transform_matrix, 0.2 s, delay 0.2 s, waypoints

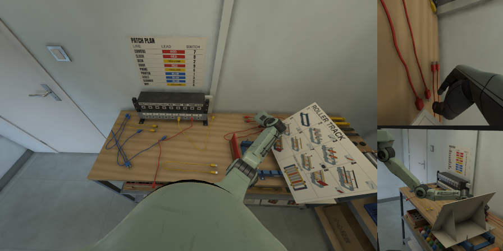R 725 -502 54, 32 -61 -73, 88 47 0, 10, tips 20 36 148, 21 77 150, 8 52 90, -13 48 80. Base. Head 2 51. Camera 107 2 769, 63 3 -78, 4 -100 0
matrix: -0.343 0.883 0.322 0.725 0.642 0.470 -0.606 -0.502 -0.686 -0.001 -0.728 0.054; gripper: 0.010; thumb: 0.020 0.036 0.148; index: 0.021 0.077 0.150; middle: 0.008 0.052 0.090; ring: -0.013 0.048 0.080
base: 0.000 0.000 0.000
head: 0.042 0.890

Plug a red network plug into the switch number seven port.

matrix: -0.346 0.878 0.329 0.744 0.637 0.478 -0.605 -0.522 -0.689 0.000 -0.725 0.024; gripper: 0.006; thumb: 0.020 0.035 0.148; index: 0.021 0.078 0.151
